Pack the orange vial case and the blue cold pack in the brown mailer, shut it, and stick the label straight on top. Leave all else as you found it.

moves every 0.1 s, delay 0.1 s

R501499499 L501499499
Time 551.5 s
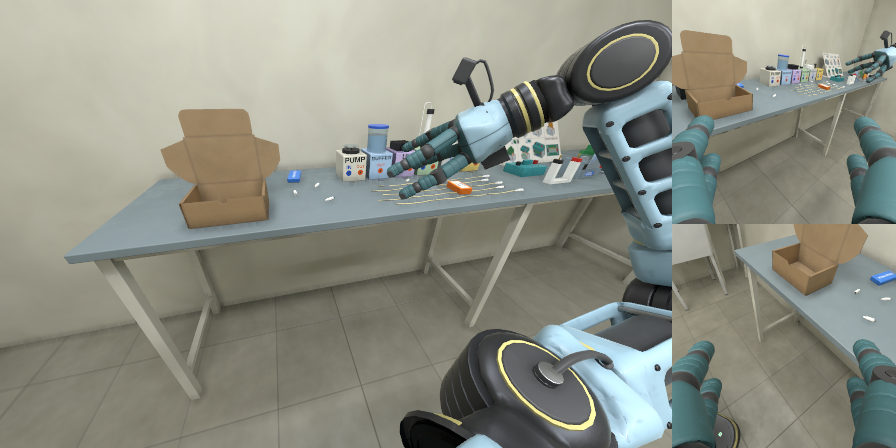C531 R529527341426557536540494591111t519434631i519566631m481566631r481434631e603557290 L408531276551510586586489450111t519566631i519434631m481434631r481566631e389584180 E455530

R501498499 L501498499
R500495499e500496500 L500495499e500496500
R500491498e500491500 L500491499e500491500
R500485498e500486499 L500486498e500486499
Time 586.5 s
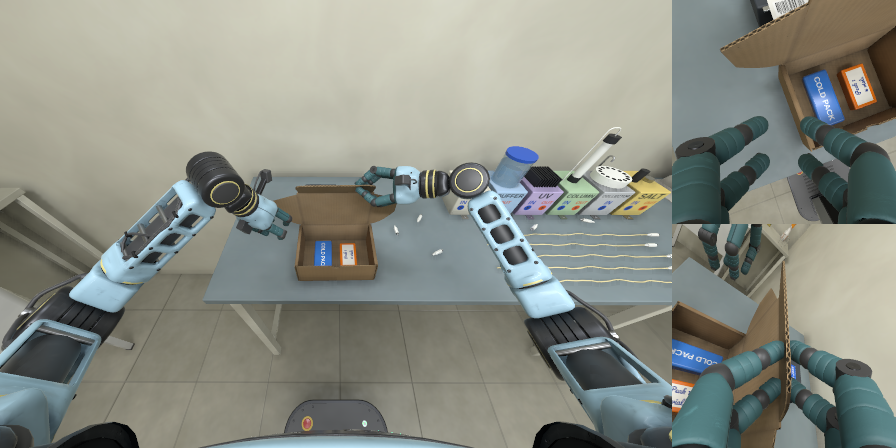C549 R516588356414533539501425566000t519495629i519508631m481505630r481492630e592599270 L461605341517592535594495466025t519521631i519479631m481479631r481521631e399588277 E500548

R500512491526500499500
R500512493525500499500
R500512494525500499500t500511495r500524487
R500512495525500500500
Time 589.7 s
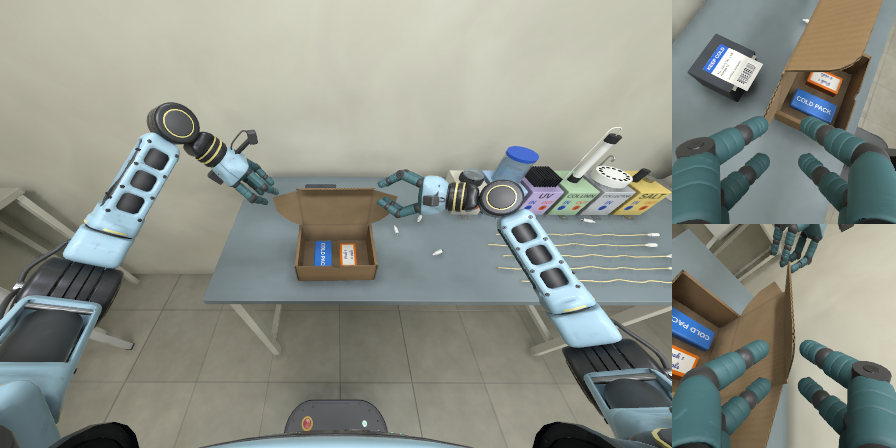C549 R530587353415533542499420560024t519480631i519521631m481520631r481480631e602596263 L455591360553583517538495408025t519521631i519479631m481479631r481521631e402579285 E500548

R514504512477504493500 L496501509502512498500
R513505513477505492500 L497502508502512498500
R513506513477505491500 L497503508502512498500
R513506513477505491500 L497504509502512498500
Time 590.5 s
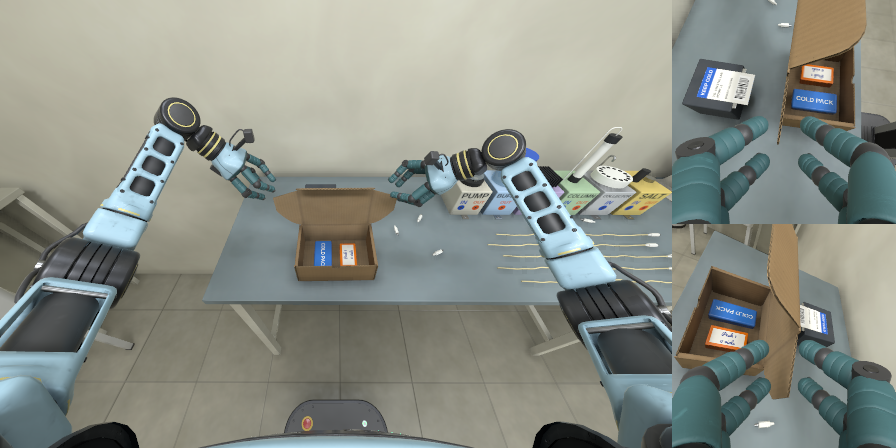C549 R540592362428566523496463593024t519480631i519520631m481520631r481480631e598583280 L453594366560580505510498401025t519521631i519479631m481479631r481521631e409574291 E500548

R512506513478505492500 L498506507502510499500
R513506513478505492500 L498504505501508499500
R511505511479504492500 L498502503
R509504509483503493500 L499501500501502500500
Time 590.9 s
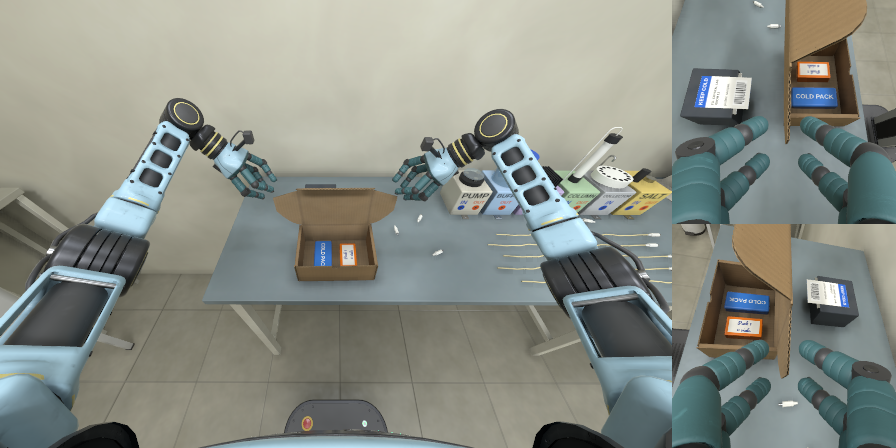C549 R544594366435576508499489599024t519480631i519520631m481520631r481480631e591575289 L452595369562579499500499400025t519521631i519479631m481479631r481521631e412571294 E500548

R506502505488502495500 L499500499501501500500
R503501502494502497500
hold
hold
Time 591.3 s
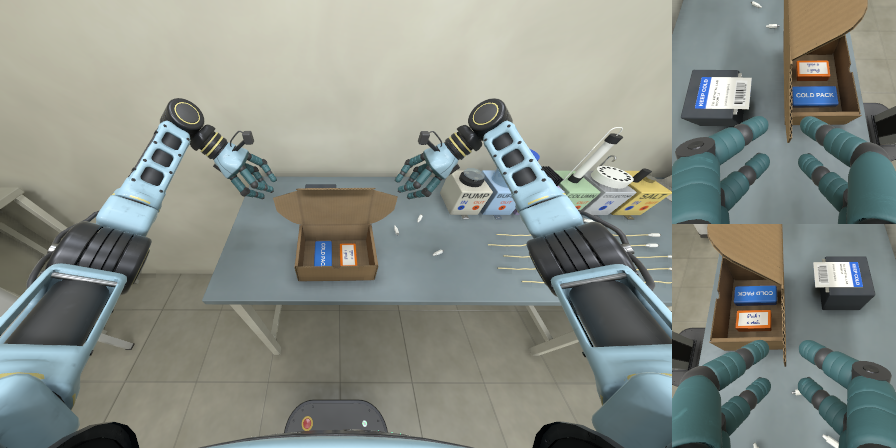C549 R546595368438579501501500600024t519480631i519520631m481520631r481480631e587570293 L452596369562579499499500400025t519521631i519479631m481479631r481521631e413571294 E500548

hold
hold
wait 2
L500499497
hold
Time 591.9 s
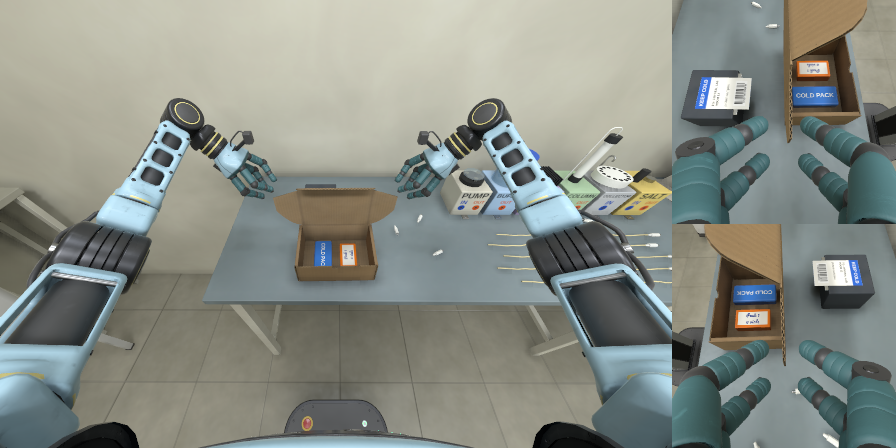C549 R546595368439579501501500600024t519480631i519520631m481520631r481480631e586570293 L452596369562579499499500400025t519521631i519479631m481479631r481521631e413571294 E500548

R500499497
hold
hold
hold
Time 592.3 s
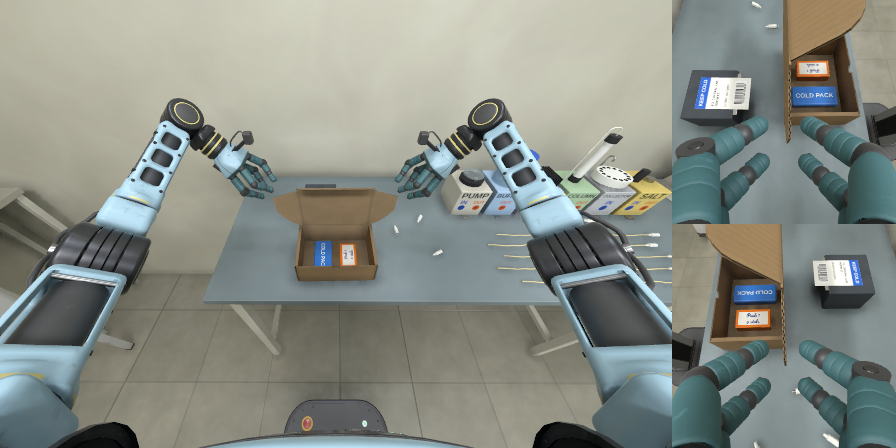C549 R546595368439579501501500600024t519480631i519520631m481520631r481480631e587570293 L452595369562579499499500400025t519521631i519479631m481479631r481521631e413571294 E500548

R494506498t500503500i500497500m500497500r500503500 L505505495501499500500
R489514499501499500500t500505499i500494499m500495499r500506499 L511512493502499500500t500496500i500504500m500504500r500496500
R481523499502499500500t500502499i500497500m500497500r500502500 L518522493503498500500t500496499i500506499m500506499r500494499
R478527498503498500500t500506498i500493498m500493498r500507498 L522527495t500497500i500503500m500503500r500497500
R478528498t500499501i500501501m500500501r500499501 L522528497t500495499i500507498m500507498r500493498
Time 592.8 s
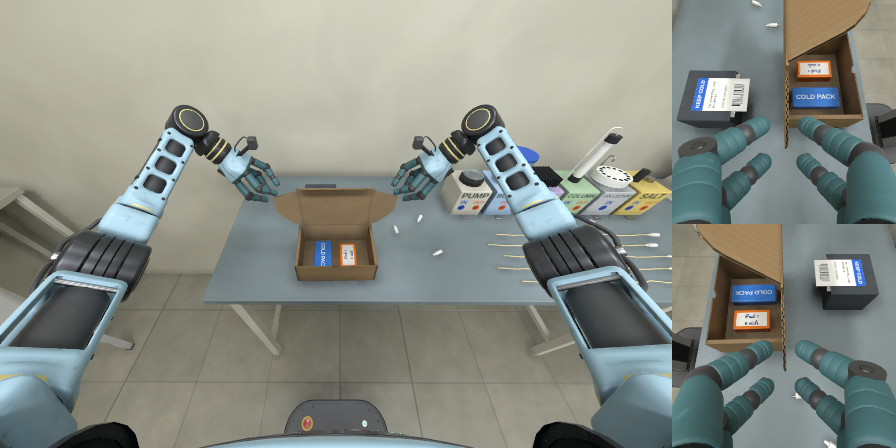C549 R542600368439579501500498600016t519484630i519516631m481517630r481484630e585574292 L456600368561579502501502400018t519518631i519483631m481483631r481517631e412577292 E500548

R481524498502499500500t500503501i500497501m500497501r500503501 L520525498t500496501i500503501m500503501r500497501
R486518499t500503501i500497501r500502501 L515518498501500500500t500496501i500503501m500503501r500497501
R491510499t500505500i500495500m500496500r500504500 L509511498t500496500i500503501m500503501r500497501
R496505498t500505500i500495500m500495500r500505500 Lt500494500i500504500m500505500r500496500
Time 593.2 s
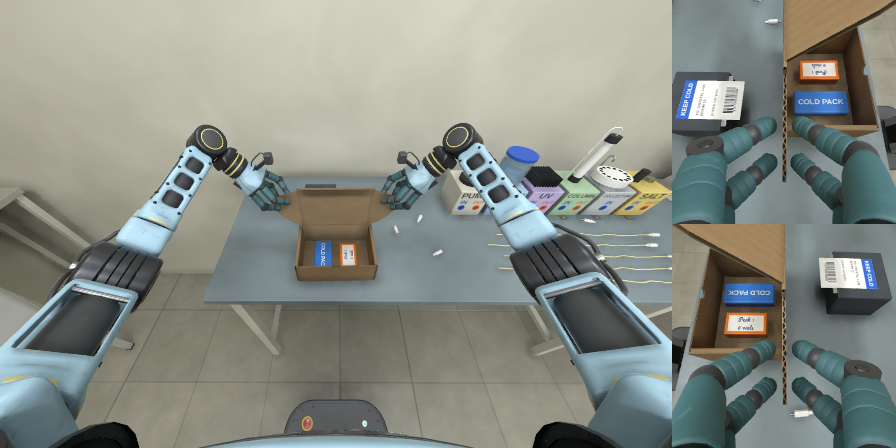C549 R536608368439579502499497600009t519487631i519513631m481514631r481487631e583577292 L462608367562579503501503400010t519513631i519486631m481487631r481514631e414580291 E500548

R498501498t500505500i500495500r500505500 Lt500494500i500505500m500505500r500495500
Rt500505500i500495500m500496500r500504500 Lt500495500i500505500m500505500r500495500
R500499498500501500500t500505500i500495500m500496500r500505500 L501499498500498500500t500495500i500505500m500505500r500495500
R500499496500505500500t500500499i500500499m500495500r500505500 L501500497500495500500t500500499i500501500m500500499r500495500
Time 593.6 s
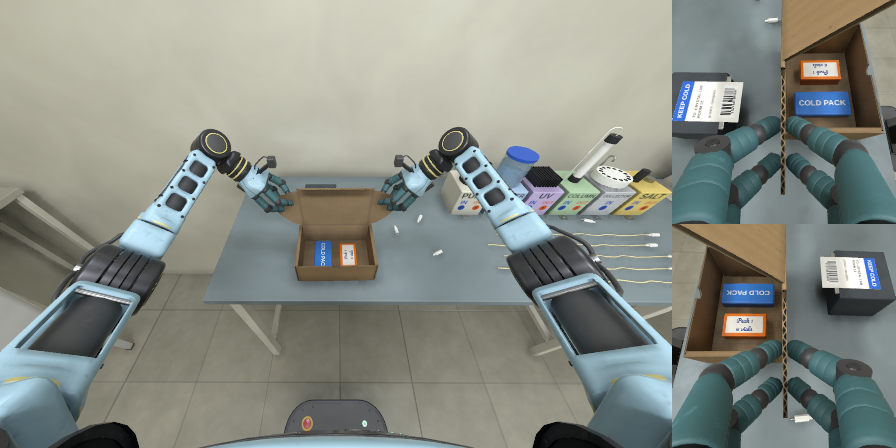C549 R535609368439579502499497600000t519492632i519509632m481509631r481491631e583578292 L463609367562579503501504400000t519508632i519491631m481491631r481509631e414581291 E500548

R500499494500510500500t500504498i500493497m500495498r500505498 L501500495500490499500t500493497i500509496m500509496r500492496
R499500492500515501500t500510495i500484492m500486493r500513493 L501500492500485499500t500488493i500518490m500518490r500484491
R499500490500520501500t500516492i500476487m500478487r500520488e521514482 L502500490500480499500t500483491i500524486m500525486r500479487
R498500488500522501500t500516491i500476486m500477486r500521487e523513479 L502499489500478499500e481514480
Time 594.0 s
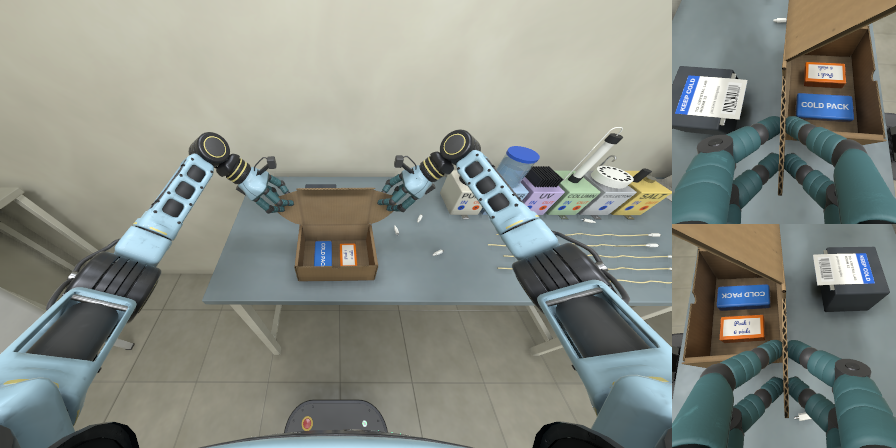C549 R535609367439579510511497599000t519493631i519507631m481508631r481494631e588582287 L463609366561578511513503401000t519506631i519492631m481492631r481506630e409585286 E500548

R498499488500524501500 L503499488500476499500t500485492
R497499488500524502500m500478487r500520488 L503499488500476499500
R496499489500524502500 L504500489500476499500i500522487r500481489
R495500489500524502500r500519489 L505500490500476498500
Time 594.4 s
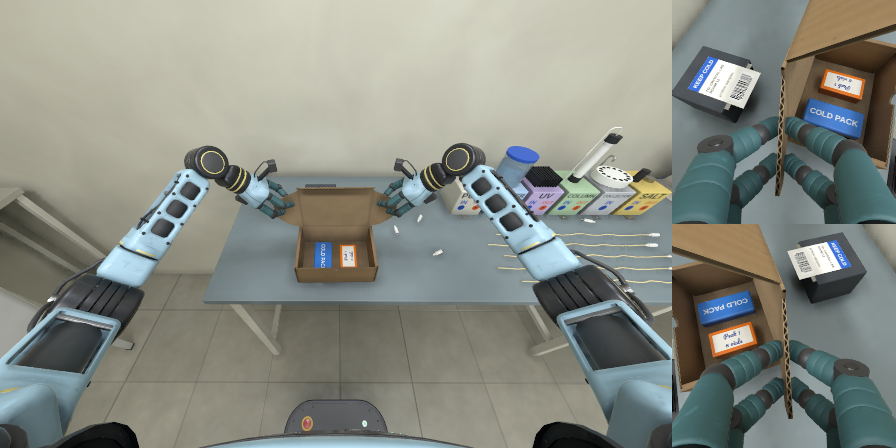C549 R534609364444578526538497592000t519494630i519507631m481508631r481495630e595585280 L463609363556578527540504408000t519506631i519493631m481492631r481505630e403589280 E500548

R494500490500524501500 L506500490500476498500
R494500490500524501500 L506500491500476498500
R493500491500524502500 L507500492500476499500
R492500492500524502500 L508500492500476499500
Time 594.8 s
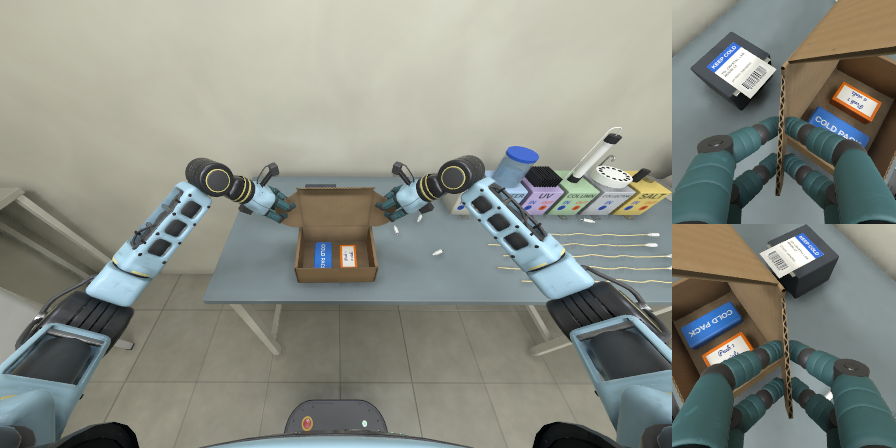C549 R533609362453578541562497578000t519494630i519507631m481508631r481495630e598588276 L465609361547577542564503423000t518506631i519493631m481492631r481505630e401592276 E500548

R492500493500525502500 L508500493500475498500
R491500493500525501500 L509500493500475498500
R491500494501525501500 L509500494500475498500
R491500494501524501500 L510500494500476499500
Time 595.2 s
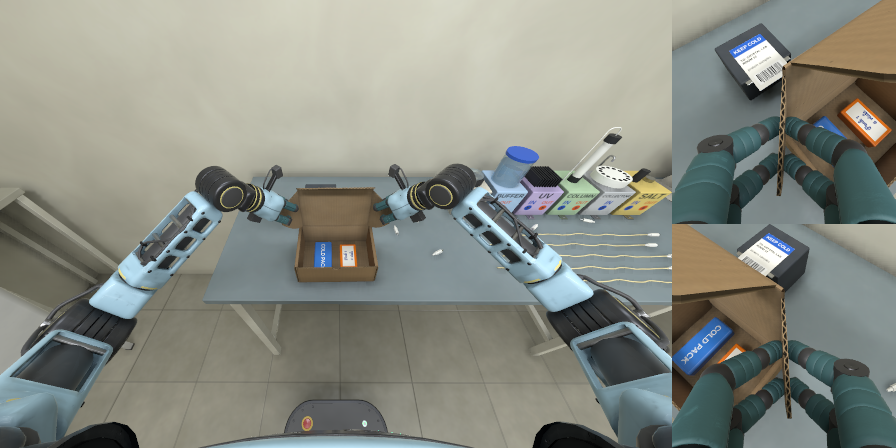C549 R531610360465578553582498558000t519494630i519507631m481508631r481495630e597591275 L467609359534577554583502444000t518506631i519493631m481492631r481505630e403595274 E500548

R490500495501524502500 L510500495500476499500
R490500495500524502500 L510500496500476499500
R490500496500525502500 L510500496500475499500
R489499496500525501500 L510500497500475499500
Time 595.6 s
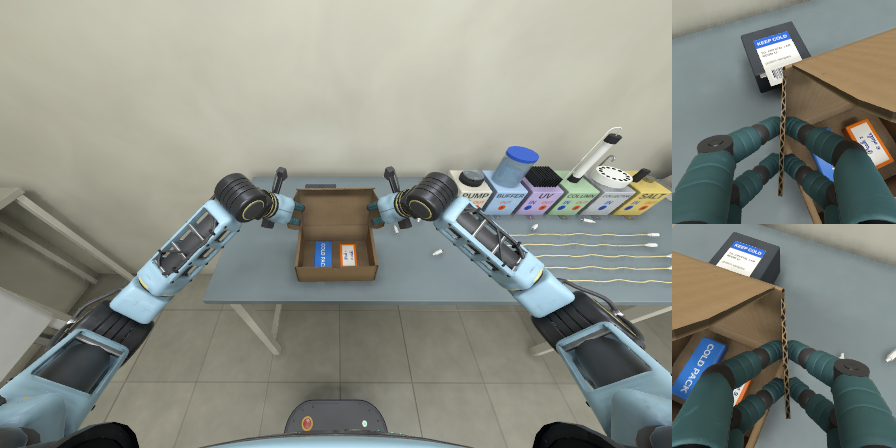C549 R528610358480577561594499533000t519494630i519507631m481508631r481495630e591594277 L470610358519577561595501469000t518506631i519493631m481492631r481505630e410598276 E500548

R489499497500525501500 L511500497500476499500e526504511
R489500498500524501500 L511500498500476499500e527502512
R490500498501523501500t500515492m500477486 L510500498501477499500
R491501495504520501500 L509501496504479499500
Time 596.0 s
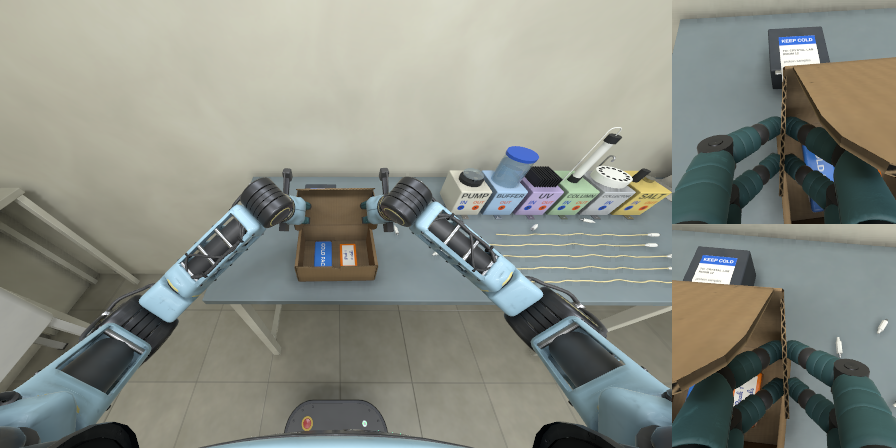C549 R525610358497577564600500505000t519494630i519507631m481508631r481495630e582597280 L473610357502577564600500497000t518506631i519493631m481492631r481505630e418600279 E500548

R493503492508517501500e486507501 L508503493508483499500
R495507488513512501500 L505507488513489500500
R497510484518507501500e505517480 L503510484518494500500
R499513482521503500500e509523469 L501513481521497500500e487518471
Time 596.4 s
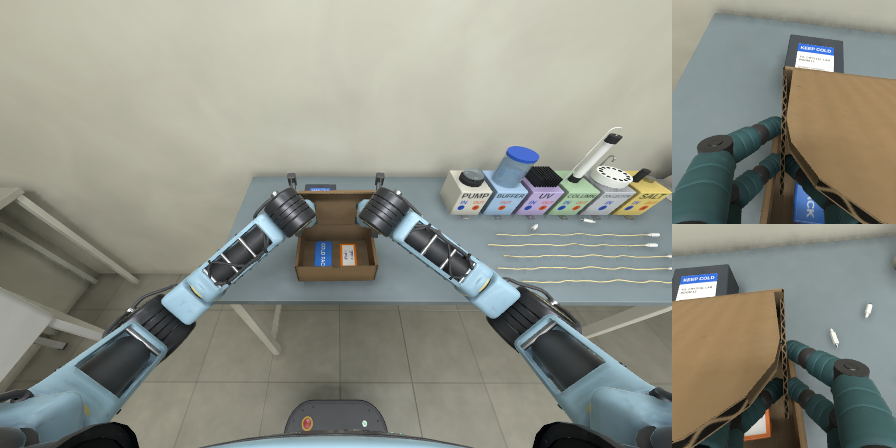C549 R523611355508570571599502486000t519494630i519507631m481508630r481495630e580600278 L475611355491570571599498515000t519506631i519493631m481492631r481505630e420603276 E500548

R500515481523501500500e509526462 L501516481523499500500e488521464
R500517482523500500500e508525458 L501517482523500501500e491522459
R500517483523499500500e506523457 L501518484523500501500e494521458
R500515486520499500500e503520461 L501516486520500501500e498518461
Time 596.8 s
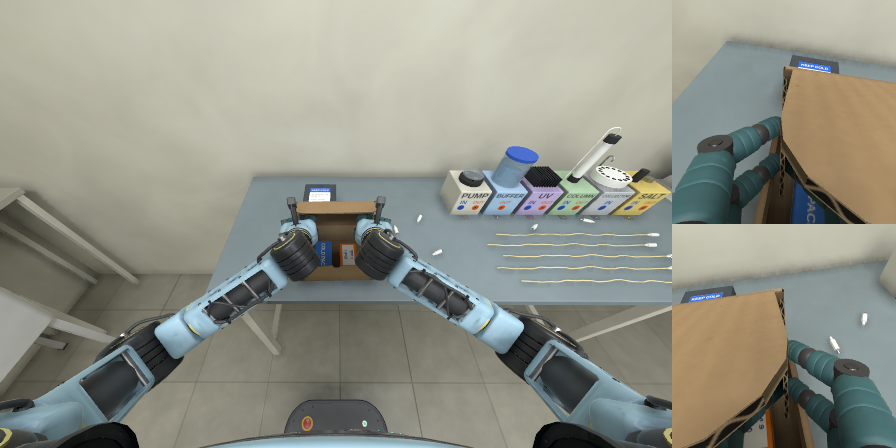C549 R523615350509549587599506486000t519494630i519507631m481508630r481495630e583608265 L475615350489549586599494516000t519506631i519493631m481492631r481505630e417610264 E500548

R500513489516500500500e499517467 L501514489516500501500e501515467
R500508493510500500500e497511478 L500509493e502510478
L500505496505501500500
hold
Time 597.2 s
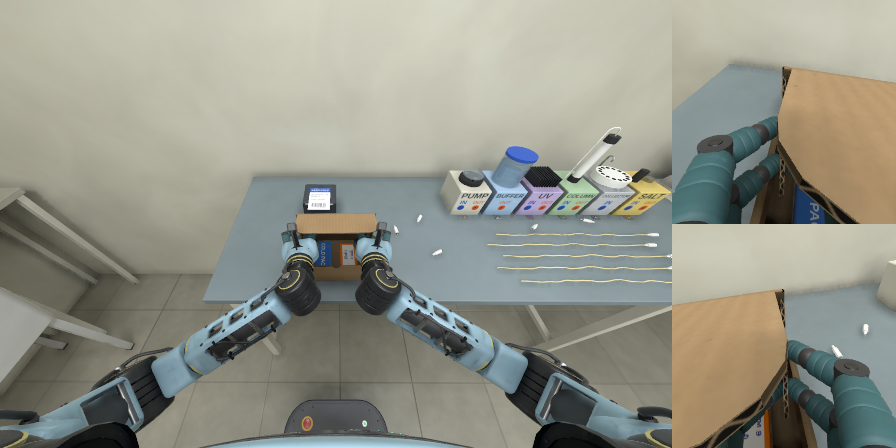C549 R523619347509533594599509488000t519494630i519507631m481508630r481495630e583613256 L475619347489534594599491514000t519506630i519493631m481492631r481505630e417614256 E500548

hold
hold
L500501499t500489495i500518491m500519490r500486493
L500501498t500496498i500506497m500507497r500495498e505504494
L500501494t500501500i500499500m500499500r500501500e507506490
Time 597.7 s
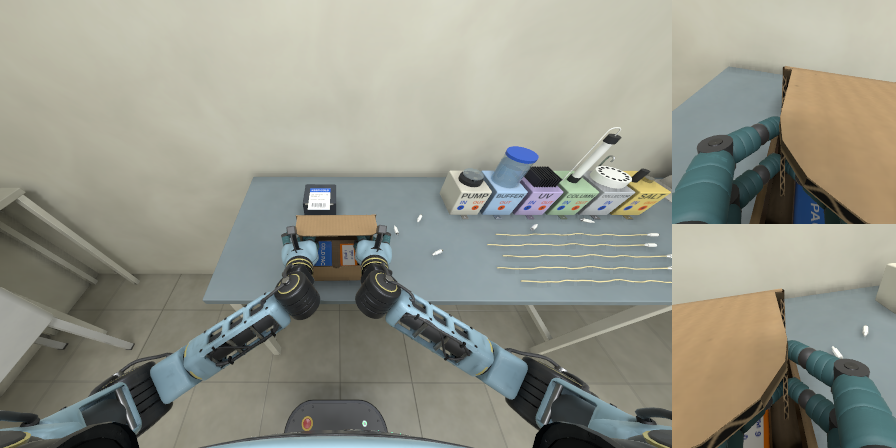C549 R523619347509533594599508488000t519494630i519507631m481508630r481495630e583613256 L475619347490533594599491514000t519506631i519493631m481492631r481506630e417615255 E500548

L500501489t500503500i500497500m500497500r500503500e507507484
Rt500514493 L500501478t500505500i500495500m500495500r500505500e507509474
L499500468499500501500t500510500i500491500m500491500r500510500e508510463
L495499464497502501500i500492500m500492499e502507460
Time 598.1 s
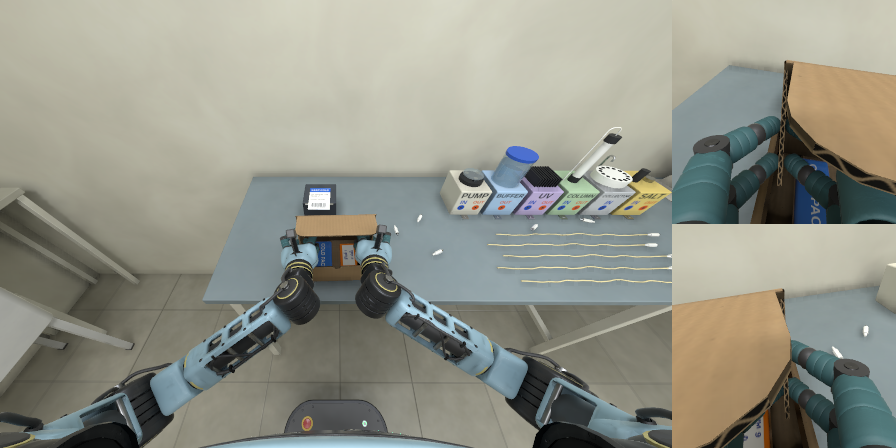C549 R523619347509533594599508488000t519494630i519507631m481508630r481495630e583613256 L475619342490533594599491513006t519511631i519488631m481486632r481510631e419617247 E500548

L490497467495505502500t500505500i500496500m500494499e490501467
L482495478491509503500m500499499e475492482
L476494489488513504500m500501500e463485496
L471492497485516504500m500502500e456478506
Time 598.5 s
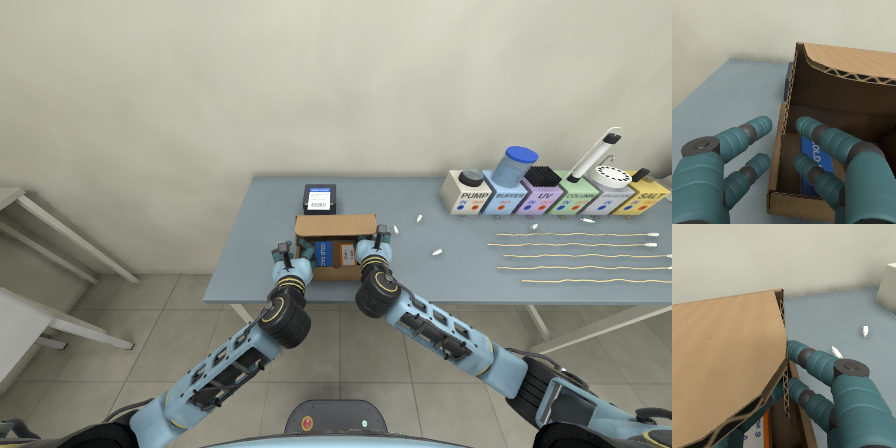C549 R523619347509533594599508488000t519494631i519507631m481508630r481495630e582613257 L471619333496540592600494507018t519517631i519482631m481480631r481517631e412616239 E500548

L470491500484517504500t500507500i500493500m500495500r500507500e453473511
L470489501484517505500t500516500i500484500m500486500r500516500
L472488502485517506500
L477484504486518508500r500510500
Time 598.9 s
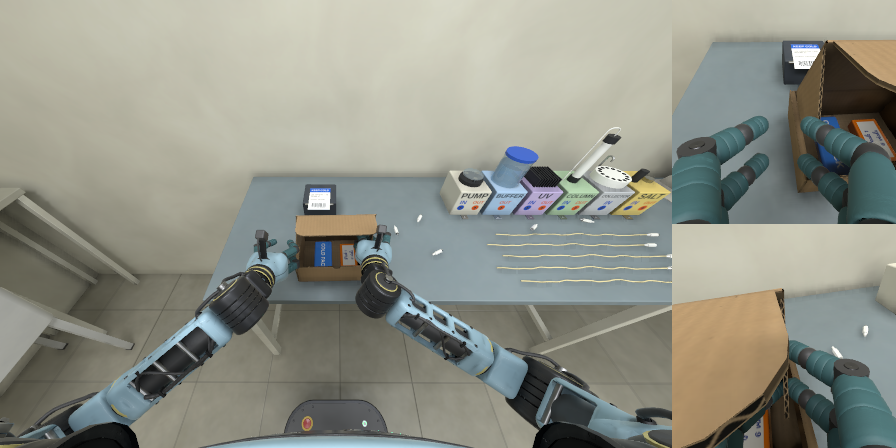C549 R523619347509533594599508488000t519494630i519507631m481508630r481495630e583613256 L462616333510556582599499488038t519528631i519473631m481473631r481526631e397606243 E500548

L483478507489518510500
L490472510492518513500i500499500
L494468512494517515500
L497465513495518516500
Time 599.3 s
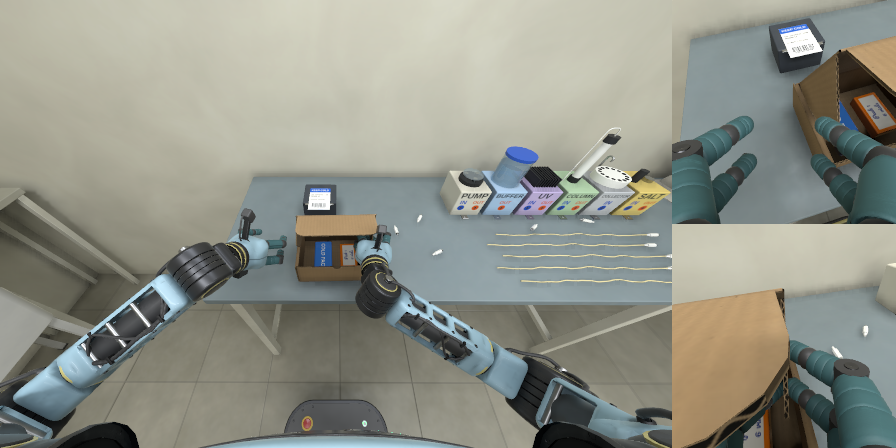C549 R523619347509533594599508488000t519494630i519507631m481508630r481495630e583613256 L456609335518567572594509467050t519533631i519467631m481467631r481533631e390598252 E500548

L498464513495518517500
L499465513495518517500
L501467513496518517500
L508471511496518516500
